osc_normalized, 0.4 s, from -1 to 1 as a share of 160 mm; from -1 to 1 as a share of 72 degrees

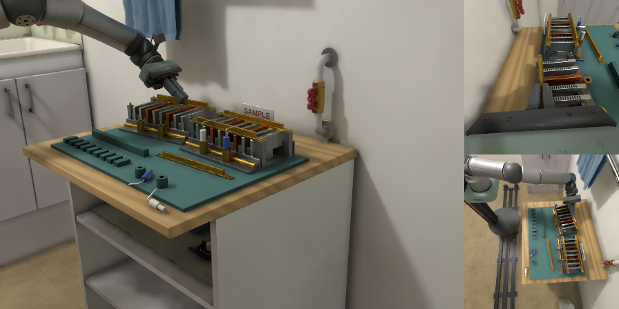R 724 -270 92, 14 -79 -60, -98 -17 0, 5. Base. Camera -59 -1367 400, 62 71 -34, 75 -66 -2

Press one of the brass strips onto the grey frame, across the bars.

[0.002, -0.018, -0.050, 0.000, 0.000, 0.000, 1.00, 0.000, 0.000, 0.000]
